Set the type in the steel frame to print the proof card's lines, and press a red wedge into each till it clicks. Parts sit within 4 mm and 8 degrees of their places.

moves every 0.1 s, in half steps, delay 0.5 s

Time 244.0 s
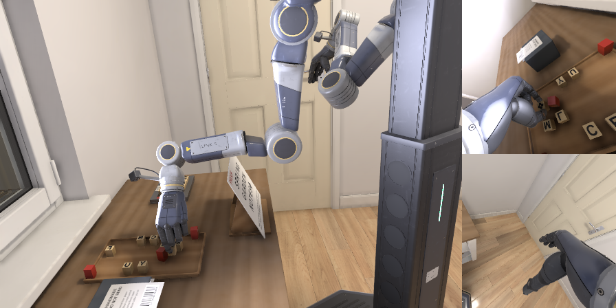C520 R580555577500600500454500589096t515488623i521606624m504606625r487607622l472604602e574549498 L446626433499600500502500600006t515469623i516439625m506457570r490459562l479461556e527574461

L494500625497560506500
L494500625496560504500m500499498r500499499l500499499
L494498627497558506500
L494498627495558507500
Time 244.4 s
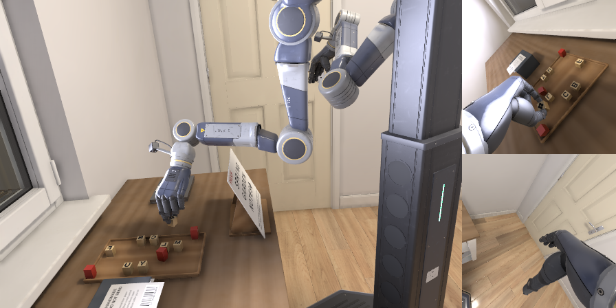C520 R580555577500600500454500589096t515488623i521606624m504606625r487607622l472604602e574549498 L445616454495600500540502592006t515469624i516439625m506456566r490459559l479460553e534574459

L494498627495560507500
L491502623495558507500e465498515
L493510617494556505500
L495518595494548505500
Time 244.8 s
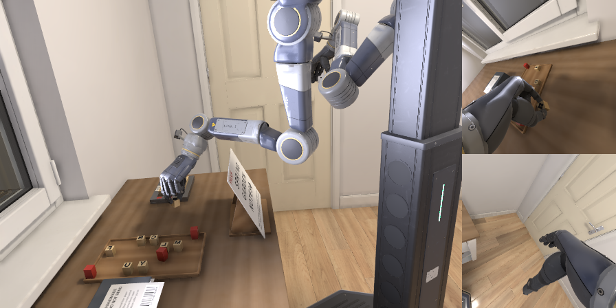C520 R580555577500600500454500589096t515488623i521606624m504606625r487607622l472604602e574549498 L443617482491600499576507565006t515469624i516439625m506456564r490458557l478459551e535574458

L500530560496534504500
L500532526498518502500
L501518506500508502500
hold
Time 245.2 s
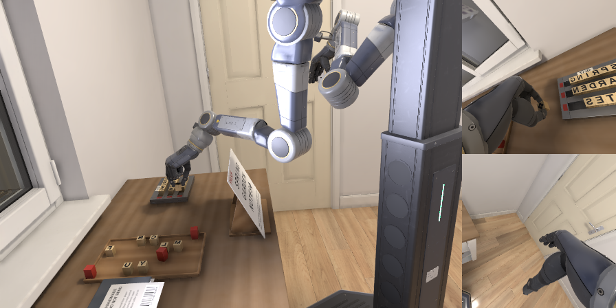C520 R580555577500600500454500589096t515488623i521606624m504606625r487607622l472604602e574549498 L441617510487599499596513525006t515469624i516439625m506455563r490458556l478459551e529574461

hold
hold
hold
hold
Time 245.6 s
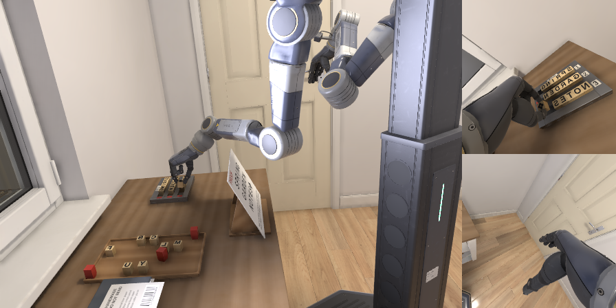C520 R580555577500600500454500589096t515488623i521606624m504606625r487607622l472604602e573549498 L440623525484599499599516498006t515469624i516439625m506455563r490458556l478459551e525573464

L500498498
hold
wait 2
L502500500
L500504500500498500500
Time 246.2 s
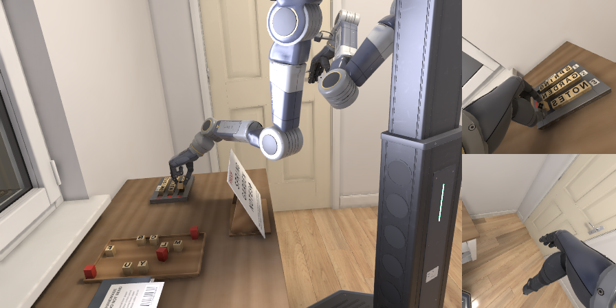C520 R580555577500600500454500589096t515488623i521606624m504606625r487607622l472604602e573549498 L440624525484599500599516497006t515469624i516439625m506455563r490458556l478459551e525573463

L500508500
L500510500
L502510502
L502508502
L502508502
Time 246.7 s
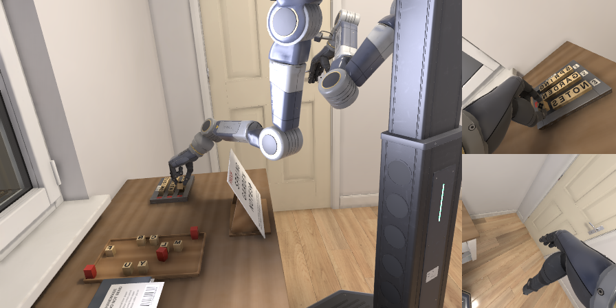C520 R580555577500600500454500589096t515488623i521606624m504606625r487607622l472604602e573549498 L439624525484599500599516498006t515469624i516439625m506455563r490458556l478459551e525573464

L502506500
L504504500
L508502499
L504502500501500494500
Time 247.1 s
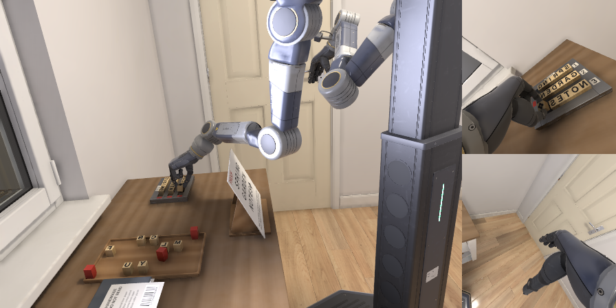C520 R580555577500600500454500589096t515488623i521606624m504606625r487607622l472604602e573549498 L439626525484599500599516498006t515469624i516439625m506455563r490458556l478459551e524573464

L498504498501500486500
L494506499500500480500
L494506501500500480500
L494506505499500486500
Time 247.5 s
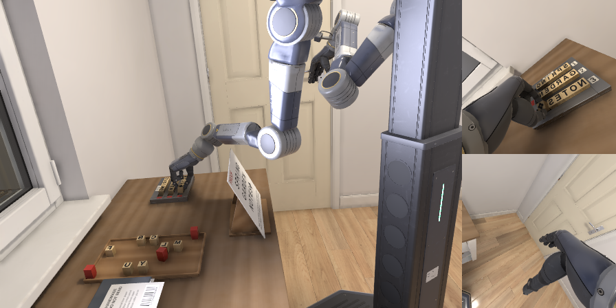C520 R580555577500600500454500589096t515488623i521606624m504606625r487607622l472604602e573549498 L439628525484599499599516498006t515469624i516439625m506455563r490458556l478459551e524573464

L499504508499500494500
hold
hold
L500502502t503486496i502512496r500499499
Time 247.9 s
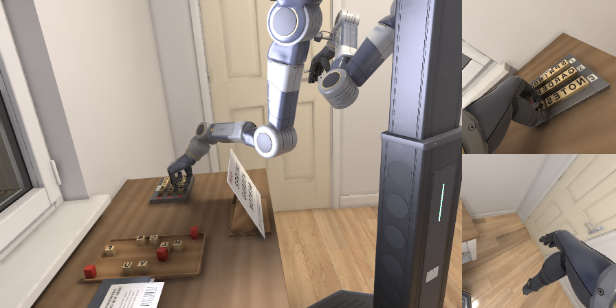C520 R580555577500600500454500589096t515488623i521606624m504606625r487607622l472604602e573549498 L439629526495600500600505498006t515469624i515439625m506455563r490458556l478459551e522573466

Lt501493498i501506498
Lt501500500i500499500r500501500
Lt500502500i500498500r500501500
L502502500t500503500i500497500
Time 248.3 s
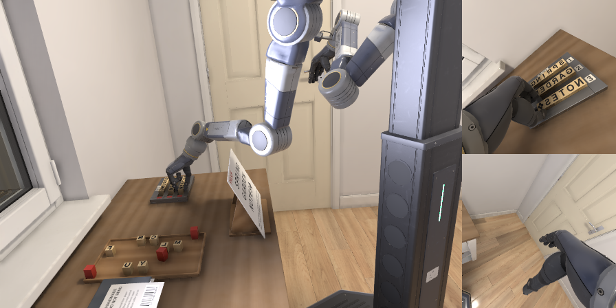C520 R580555576500600500454500589096t515488623i521606624m504606625r487607622l472604602e573549498 L439630527499600500600501498006t514469624i516439625m506455563r490458556l478459551e519572468

hold
hold
L502488498i500497500
L502466496t501502500
L491450471t501501500i500498500m500500502r500501502l500501501
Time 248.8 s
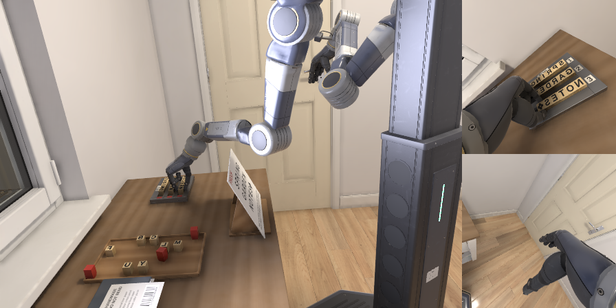C520 R580555577500600500454500589096t515488623i521606624m504606625r487607622l472604602e573549498 L438630527499600500600501498009t514471624i516438625m506455563r490458556l478459551e518572468

L478448432m500501506r500501503l501503503
L465462401i499499501m500500507r500501507l501502505
L459482385500502500500m500501507r500501506
L457496380m500500505l500500502
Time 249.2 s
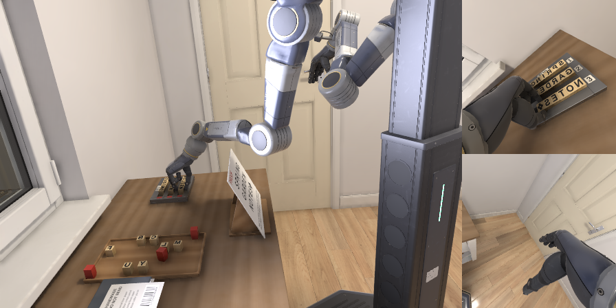C520 R580555577500600500454500589096t515488623i521606624m504606625r487607622l472604602e573549498 L438630527499600500600501498011t514472624i516436625m506455563r490458556l478459551e518572468

L454500378500502500500m500501503r500500502l500500502
L455498380m500500502r500500502
L457498380m500500502r500500502l500500502
L456498378498502500500
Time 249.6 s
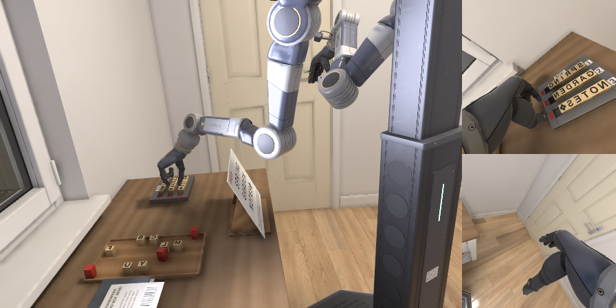C520 R580555577500600500454500589096t515488623i521606624m504606625r487607622l472604602e573549498 L433620514499600500600501498013t515473624i515434625m506456568r490459560l479461554e522573464

L456498378l501500502
L456498378500502500500
L456498378l500500501e451486474
L456496378
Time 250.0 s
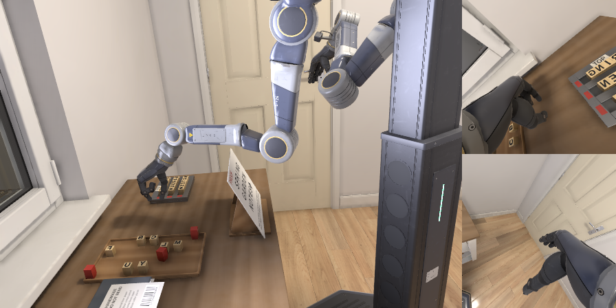C520 R580555577500600500454500589096t515488623i521606624m504606625r487607622l472604602e573549498 L423620488500600500600500497013t515473624i515433626m506457573r490460564l478461557e523573460

L456496378
L457498383500502502500
L459504387
L470512410
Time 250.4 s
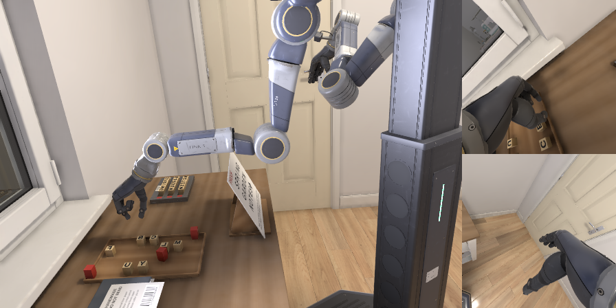C520 R580555577500600500454500589096t515488623i521606624m504606625r487607622l472604602e573549498 L413620461500600500600500496013t515473624i515434626m506457574r490460566l479461559e517572458

L483522443498500500500
L494520474
L499506492
hold
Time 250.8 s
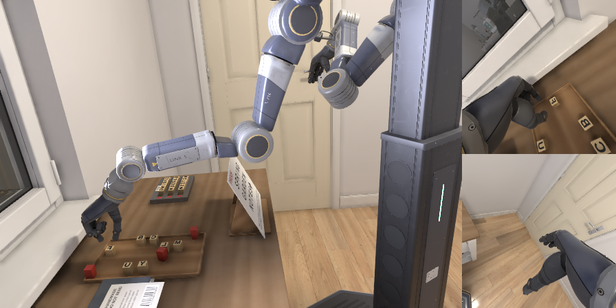C520 R580555576500600500454500589096t515488623i521606624m504606625r487607622l472604602e573549498 L403620435500600500600500495013t515473624i515434626m506457574r490460566l478461560e504567451

L504498500
hold
L500500498
L496500496
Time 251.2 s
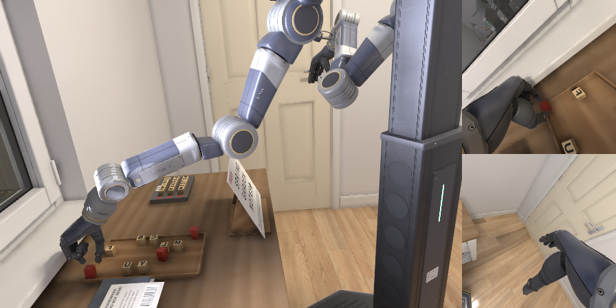C520 R580555576500600500454500589096t515488623i521606624m504606625r487607622l472604602e573549498 L398624421500600500600500494013t515473624i515434626m506457574r490460566l478461560e495561444

L492502497
L492504497500502500500
L498506498
L502506498
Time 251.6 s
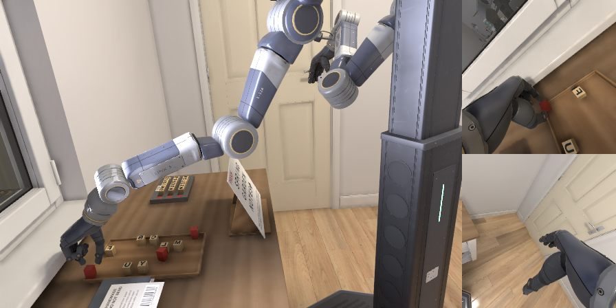C520 R580555577500600500454500589096t515488623i521606624m504606625r487607622l472604602e573549498 L398624421500600500600500494013t515473624i515434626m506457574r490460566l478461560e495561444

L504508500
L502508500
L502510500
L502510500
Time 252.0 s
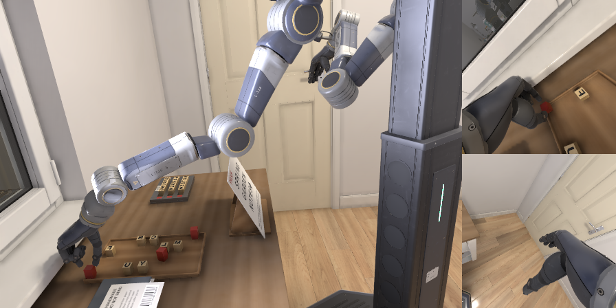C520 R580555577500600500454500589096t515488623i521606624m504606625r487607622l472604602e573549498 L396625420500600500600500493013t515473624i515434626m506457574r490460566l478461560e492559443

hold
L504500500
hold
hold
